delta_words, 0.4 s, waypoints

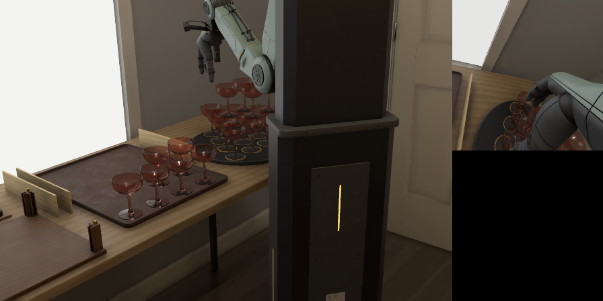R -73 431 1869, 0 100 1, -21 -1 98, 95, tips 20 -1 149, 30 113 150, 8 113 150, -13 48 80. Camera 1509, -1 35 94, 100 3 0

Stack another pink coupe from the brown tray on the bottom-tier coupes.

R left 80 down 64 near 111 tipaway 0 close 1t500501500i500500500m500500500r500500499
